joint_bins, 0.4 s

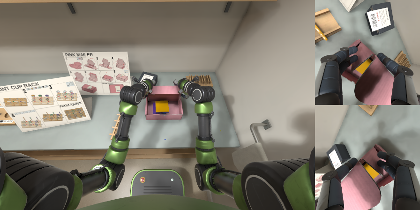R joints -4 3 123 28 -65 136, 593 -138 182, 50 5 -87, -62 -68 -39, 46, tips 0 -32 146, 12 31 146, -12 30 146. L joints -17 5 121 14 -61 148, 591 55 182, 50 -4 -86, 63 -67 40, 45, tips 0 32 145, 12 -31 147, -12 -30 147. Torso joints 629. Base. Head 0 58. Camera 102 0 800, 53 0 -85, 0 -100 0

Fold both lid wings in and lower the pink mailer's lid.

128 127 128 128 129 128 89 128 128 128 128 128 128 128 129 128 128 127 128 128 129 128 90 128 128 128 128 128 128 128 128 128 128 128 128 128 128 128
